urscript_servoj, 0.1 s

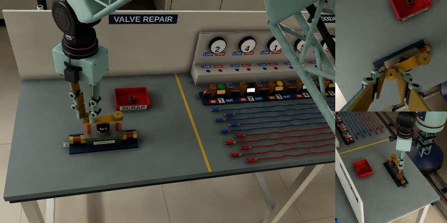R joints -41 48 84 0 48 75, 702 584 152, 0 0 -100, -55 -83 0, 31. Torso joints 157. Camera 5 567 876, 66 -23 -71, -21 -97 12
servoj([-0.7160, 0.8307, 1.4691, -0.0022, 0.8436, 1.3014])
rq_move(211)
set_torso([0.157])

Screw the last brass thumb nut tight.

servoj([-0.7157, 0.8309, 1.4687, -0.0010, 0.8442, 1.6637])
rq_move(254)
